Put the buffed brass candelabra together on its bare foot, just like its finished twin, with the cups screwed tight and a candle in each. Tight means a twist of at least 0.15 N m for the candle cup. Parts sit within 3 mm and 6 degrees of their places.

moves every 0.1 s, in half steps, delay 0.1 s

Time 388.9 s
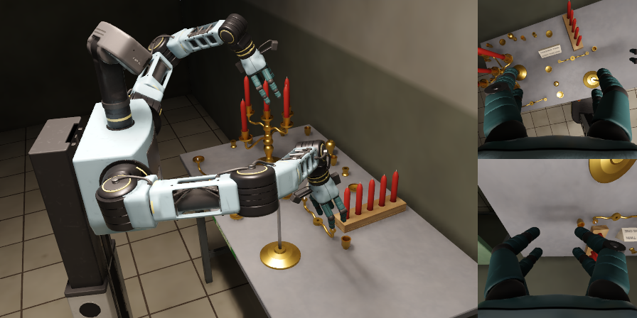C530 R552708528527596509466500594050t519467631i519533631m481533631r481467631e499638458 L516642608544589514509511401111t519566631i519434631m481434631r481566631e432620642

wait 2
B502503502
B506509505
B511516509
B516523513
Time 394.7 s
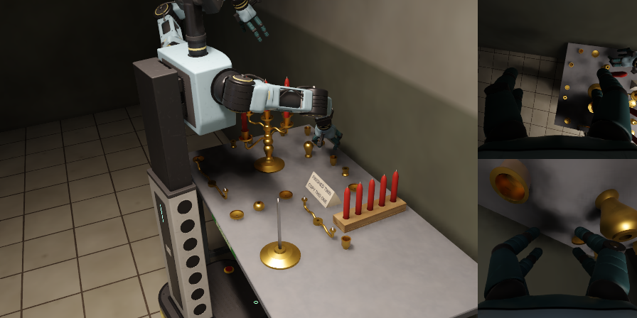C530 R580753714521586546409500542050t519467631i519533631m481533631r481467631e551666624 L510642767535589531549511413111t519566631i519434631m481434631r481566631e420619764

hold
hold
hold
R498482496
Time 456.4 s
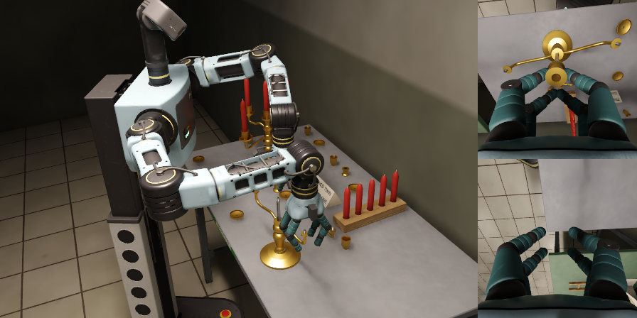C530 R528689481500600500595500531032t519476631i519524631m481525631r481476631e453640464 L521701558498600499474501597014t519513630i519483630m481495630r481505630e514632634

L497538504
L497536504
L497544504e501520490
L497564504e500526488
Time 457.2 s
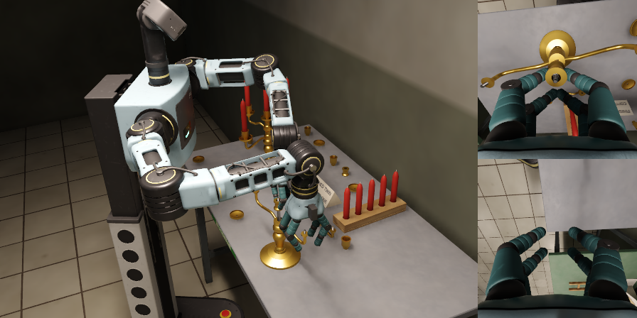C530 R528690481500600500595500531032t519476631i519524631m481525631r481476631e453640464 L522719558497600498474501596014t519513630i519483630m481495630r481505630e514641631

L497546504
L497524504
hold
hold
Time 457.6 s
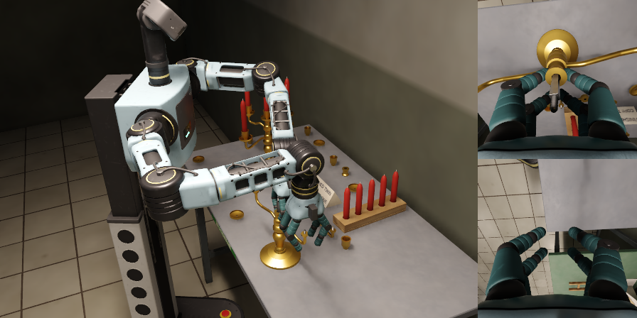C530 R528689481500600500595500531032t519476631i519524631m481525631r481476631e453640464 L521727558497600498474501596014t519513630i519483630m481495630r481505630e514644631

hold
hold
Lt500494498i500510496m500508496r500492496
Lt500501500i500500499m500501500r500501500
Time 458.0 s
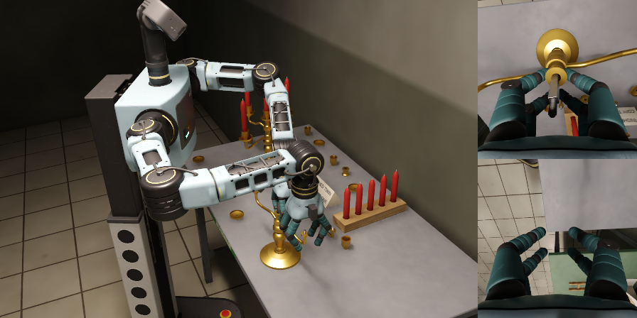C530 R528689481500600500595500531032t519476631i519524631m481525631r481476631e453640464 L521727558497600498474502596014t519513630i519483630m481495630r481505630e514644631

Lt500502500i500498500m500498500r500502500
Lt500504500i500496500m500496500r500504500
Lt500510500i500490500m500485500r500515500
Lt500513500i500486500m500481500r500519500
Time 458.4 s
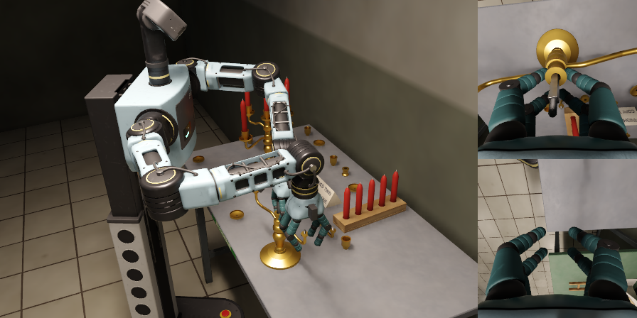C530 R528689481500600500595500531032t519476631i519524631m481525631r481476631e453640464 L521727558497600498474502596021t519517631i519480631m481491630r481509630e514644631

Lt500509500i500492500m500484500
Li500499500m500490500r500509500
hold
hold
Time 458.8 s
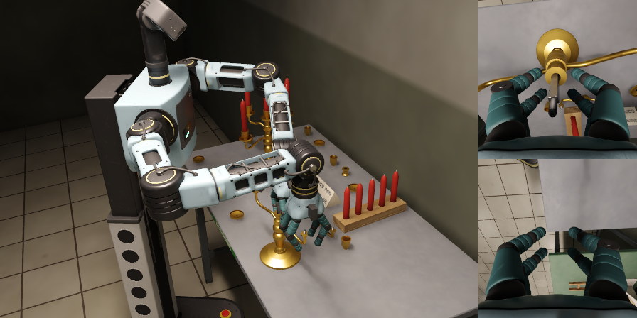C530 R528689481500600500595500531032t519476631i519524631m481525631r481476631e453640464 L521727558497600498474502596041t519528631i519471631m481474630r481526630e514644631

hold
hold
L498482501
L498462501
L505436502500504500500
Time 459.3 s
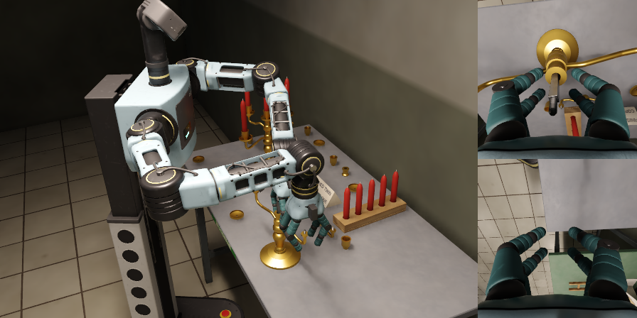C530 R528690481500600500595500531032t519476631i519524631m481525631r481476631e453640464 L521725558497600497474502596039t519528631i519472631m481472630r481527630e514643631

L515422503500510500500e501464506
L542430502500526500500e499474503
L569450505502542499500e498490492
L597480511502556499500e496508484
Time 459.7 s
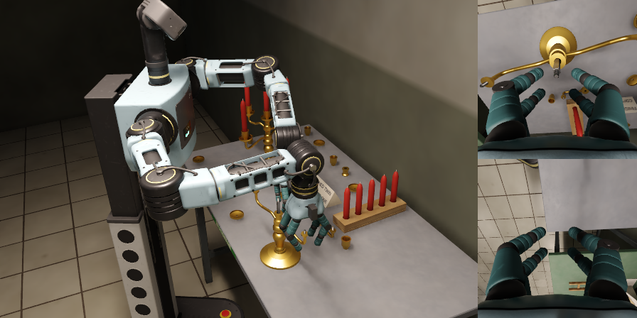C530 R528689481500600500595500531032t519476631i519524631m481525631r481476631e453640464 L527715558497600498484502599039t519528631i519472631m481472630r481527630e514639632

L612502525501566497500
L609520552501574497500
L595530585501578497500
L573536613501580497500
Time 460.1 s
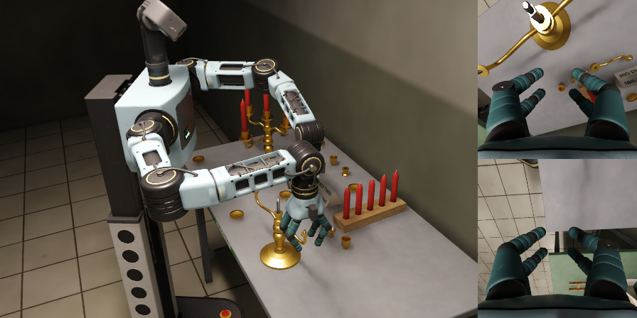C530 R528690481500600500595500531032t519476631i519524631m481525631r481476631e453640464 L543716564497600499520501598039t519528631i519472631m481472630r481527630e515642633

L552540629500580496500e512512592
L537552633498580496500e509516595
L524568626499580498500e503522588
L517590609501580497500e498538567
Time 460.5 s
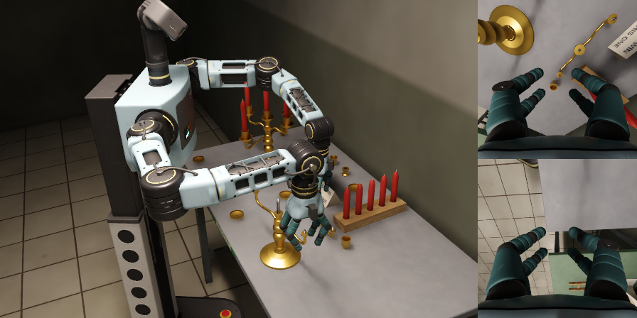C530 R528689481500600500595500531032t519476631i519524631m481525631r481476631e453640464 L551724583499600499559501581039t519528631i519472631m481472630r481527630e516645647

L512608589501580497500e494552547
L508624564501580497500e492564518
L504628544499574498500e490570499
L501612527499556498500e491562484
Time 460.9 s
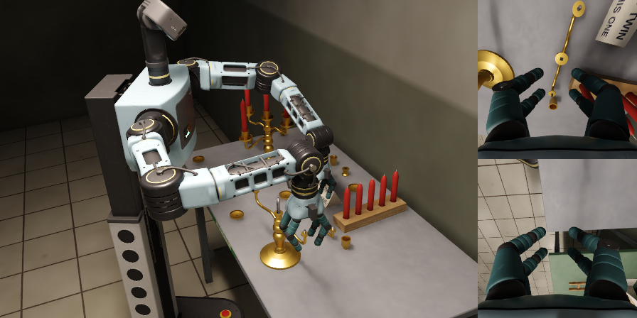C530 R528689481500600500595500531032t519476631i519524631m481525631r481476631e453640464 L553741594499600500587501550039t519528631i519472631m481472630r481527630e515653653

L499588514499536498500
L499556507
hold
hold
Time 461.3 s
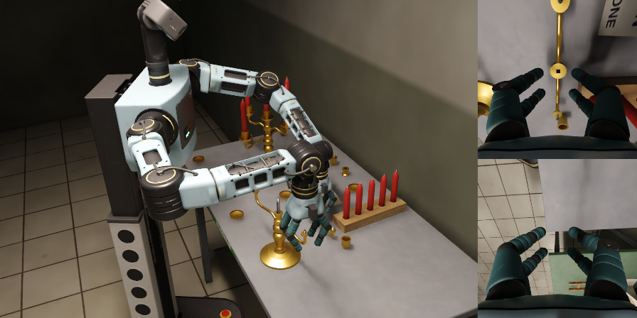C530 R528690481500600500595500531032t519476631i519524631m481525631r481476631e453640464 L553753596499600500593501536039t519528631i519472631m481472630r481527630e514660651

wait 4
L496498502
L496500502t500496500i500504500m500504500r500497500
L496510502t500497500i500505500m500505500r500495500
L498524501t500497500i500503500m500503500r500497500
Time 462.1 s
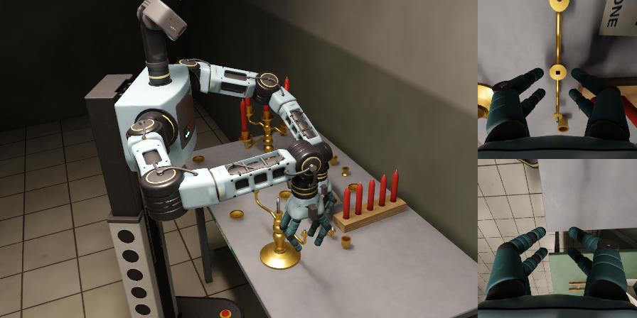C530 R528689481500600500595500531032t519476631i519524631m481525631r481476631e453640464 L553753596500600500593500536036t519526631i519474631m481474630r481526630e514660651

L498542501t500496499i500506499m500505499r500494499
L498552501t500501500i500500501m500499500r500501500
L496550502t500496499i500507499m500507499r500493499
L497540504t500501501i500498501m500498501r500502501
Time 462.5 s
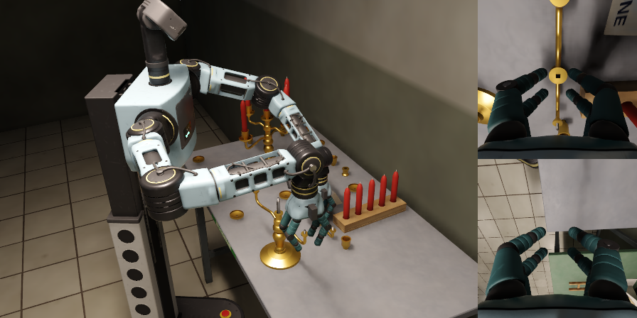C530 R528689481500600500595500531032t519476631i519524631m481525631r481476631e453640464 L553760596499600500593501536030t519524630i519478631m481477630r481522630e513665648

L496524502m500498501
hold
Li500498500
hold
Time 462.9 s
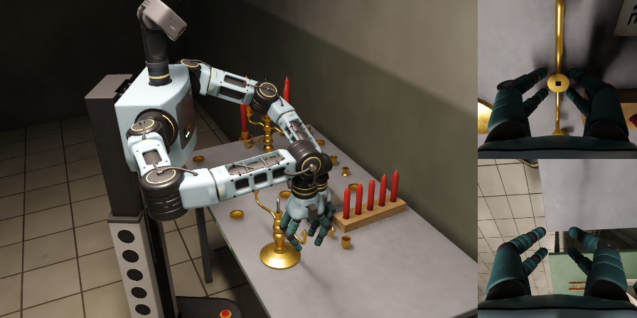C530 R528689481500600500595500531032t519476631i519524631m481525631r481476631e453640464 L553764596500600500593500536031t519524631i519477631m481477631r481523631e512667646

hold
Lt500495500i500505500m500505500r500495500
hold
Lt500495500i500505500m500505500r500495500
Lt500495500i500505500m500505500r500495500
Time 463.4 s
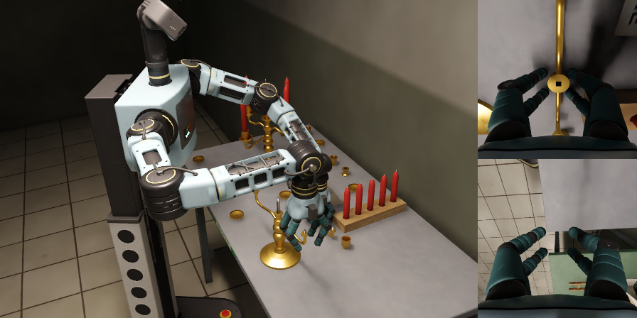C530 R528689481500600500595500531032t519476631i519524631m481525631r481476631e453640464 L553764596500600500593500536024t519520631i519480631m481480631r481520631e512667646

Lt500495500i500505500m500505500r500495500
Lt500499500i500505500m500505500r500495500
Li500505500m500505500r500495500
Li500501500m500505500r500499500
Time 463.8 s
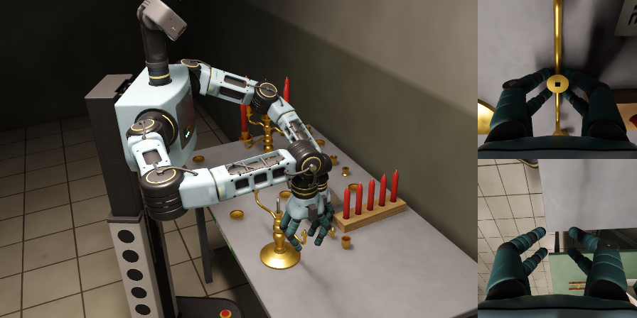C530 R528689481500600500595500531032t519476631i519524631m481525631r481476631e453640464 L553764596500600500593500536015t519517631i519485631m481485631r481515631e512667646

Lm500502500
Lt500489496i500515494m500513494r500485494
L499500503t500480491i500528485m500525486r500472485
Li500527485m500525486r500472485
L499488503i500526485m500524486r500474485
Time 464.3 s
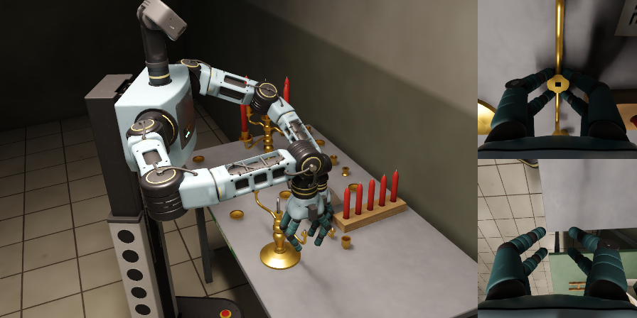C530 R528690481500600500595500531032t519476631i519524631m481525631r481476631e453640464 L553764596500600500593500536007t519512629i519489630m481490630r481511630e512667646

L498472501i500526485m500524486r500473485
L498444501500510500500t499485493i500527484r500473484
L496412500500524500500m500525485r500472483e517444527
L494384497500540500500t499484492i500529482m500527483r500470481e518428533
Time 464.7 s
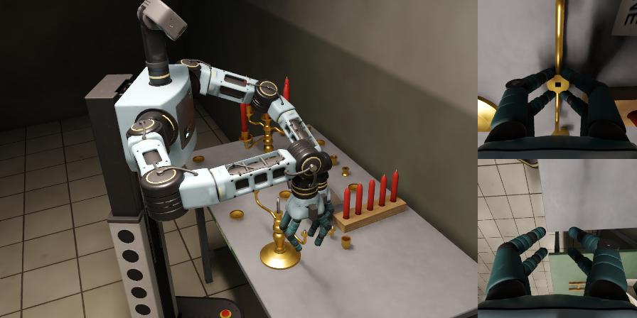C530 R528690481500600500595500531032t519476631i519524631m481525631r481476631e453640464 L553760596500600500594500534006t520512629i519489630m481491630r481511630e513663649

L492366493500550500500t499481491i500532479m500530480r500467479e515418535
L487358489500558500500t499480489i500534476m500531478r500466476e512420530
L484354484500560500500i500534477e507424526
L479356478501562502500t498481490m500531478e503428519
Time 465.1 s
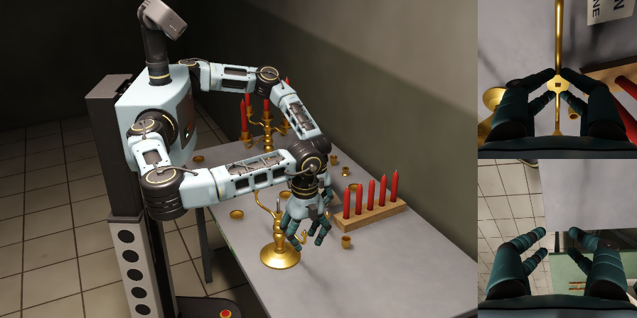C530 R528689481500600500595500531032t519476631i519524631m481525631r481476631e453640464 L552740594501600500600499509005t520511629i519490630m481491629r481511630e515650655

Re505502502 L472358470501562502500i500533477r500467477e503432505
L464362460501562502500e502436495
L456368449501564502500e500440484
L447378438501564502500e500446470
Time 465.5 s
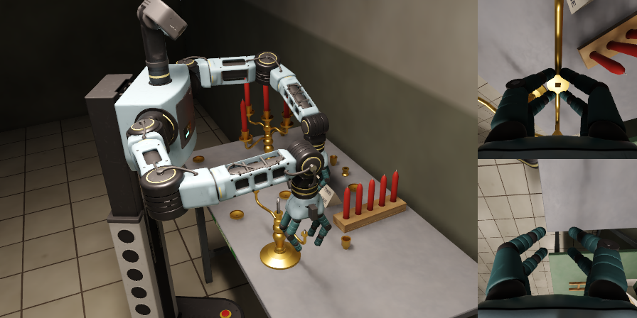C530 R528689481500600500595500531032t519476631i519524631m481525631r481476631e453640464 L548719590500600500597499477004t520511629i519490630m481491629r481511630e516640656

L440388428501564502500e498450460
L432400421501562502500
L421412415500562500500
L414432410500562500500
